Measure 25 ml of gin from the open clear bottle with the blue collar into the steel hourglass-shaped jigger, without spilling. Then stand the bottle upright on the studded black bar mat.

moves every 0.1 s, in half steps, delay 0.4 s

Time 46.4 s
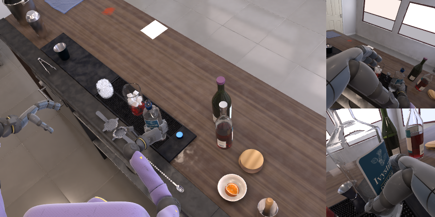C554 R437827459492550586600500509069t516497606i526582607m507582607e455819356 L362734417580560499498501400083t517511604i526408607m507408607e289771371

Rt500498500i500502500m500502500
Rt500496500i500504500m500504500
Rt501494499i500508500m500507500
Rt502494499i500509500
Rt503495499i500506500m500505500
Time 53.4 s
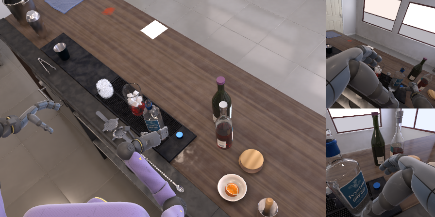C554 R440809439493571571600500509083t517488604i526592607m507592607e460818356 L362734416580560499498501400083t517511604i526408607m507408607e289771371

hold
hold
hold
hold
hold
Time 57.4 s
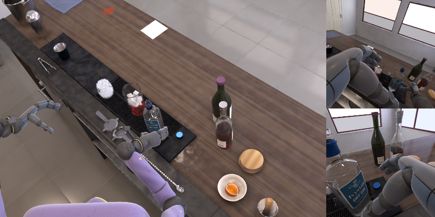C554 R440809439493571571600500509083t517488604i526592607m507592607e460818356 L362734416580560499498501400083t517511604i526408607m507408607e289771371

hold
hold
hold
hold
hold
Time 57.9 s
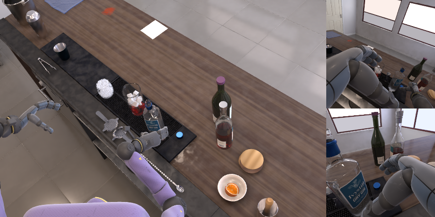C554 R440809439493571571600500509083t517488604i526592607m507592607e460818356 L362734416580560499498501400083t517511604i526408607m507408607e289771371

hold
hold
hold
hold
hold
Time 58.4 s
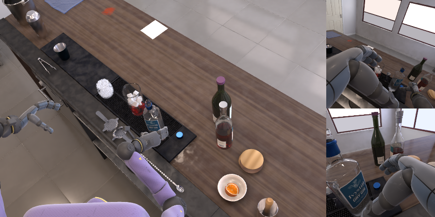C554 R440809439493571571600500509083t517488604i526592607m507592607e460818356 L362734416580560499498501400083t517511604i526408607m507408607e289771371

hold
hold
hold
hold
hold
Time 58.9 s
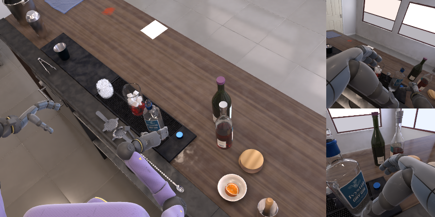C554 R440809439493571571600500509083t517488604i526592607m507592607e460818356 L362734416580560499498501400083t517511604i526408607m507408607e289771371

hold
hold
hold
hold
hold
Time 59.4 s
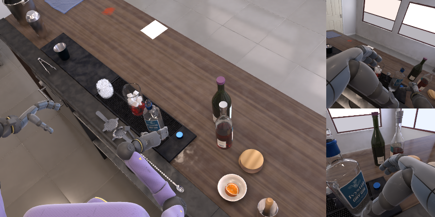C554 R440809439493571571600500509083t517488604i526592607m507592607e460818356 L362734416580560499498501400083t517511604i526408607m507408607e289771371

hold
hold
hold
hold
hold
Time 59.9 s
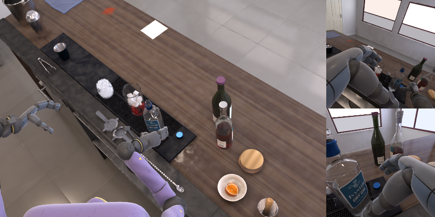C554 R440809439493571571600500509083t517488604i526592607m507592607e460818356 L362734416580560499498501400083t517511604i526408607m507408607e289771371

done
